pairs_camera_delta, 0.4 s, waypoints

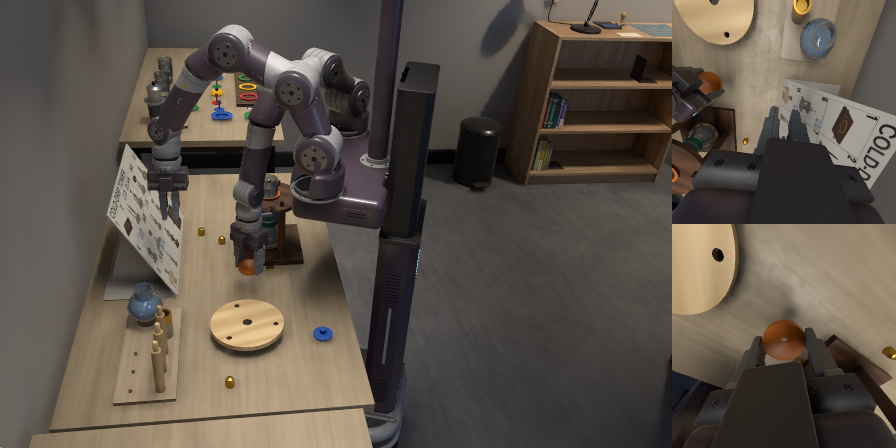R -237 111 1760, -6 85 52, -81 -35 47, 58. L -421 -25 1637, -4 91 41, -99 0 -11, 17. Base. Camera 1103, 6 -85 -52

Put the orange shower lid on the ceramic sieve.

R: position x=+19 y=-147 z=-4 rotation rx=+0.4 ry=+0.2 rz=-0.3 grip=-9 | L: position x=+0 y=+0 z=+0 rotation rx=-0.1 ry=+0.0 rz=+0.0 | base forward=+0 left=+0 turn_left=+0.0
